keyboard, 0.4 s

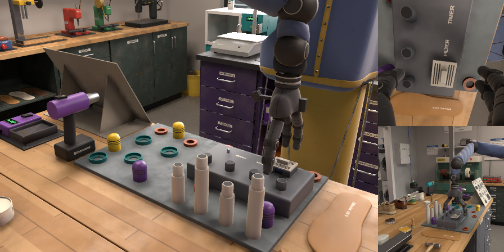R 235 434 839, 1 100 -1, 56 0 83, 138, tips 0 -81 177, 15 79 179, -15 80 179. Base. Camera 1428, 0 39 92, 100 0 0

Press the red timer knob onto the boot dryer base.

> a37 r3 s4 q17 x26 thumb 0 10 0 index 0 -16 0 middle 0 -16 0
